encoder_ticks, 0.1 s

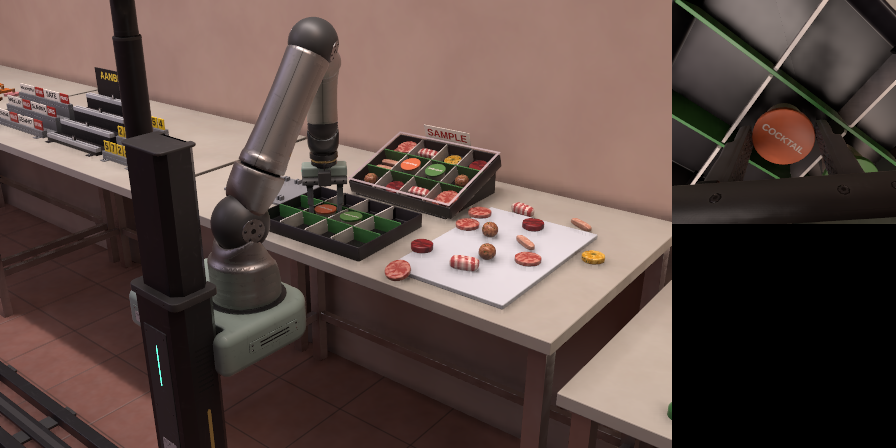R joints 12 28 41 118 -27 44 1, 444 164 39, 0 0 -100, 71 -70 0, 59. Torso joints 487. Base. Camera -831 -1109 762, 66 64 -39, 69 -72 -3
2187,2363,2520,3395,1743,2543,2055,59,487,0,0,2048

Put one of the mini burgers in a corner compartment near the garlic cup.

2212,2333,2539,3393,1773,2568,2031,59,487,0,0,2048
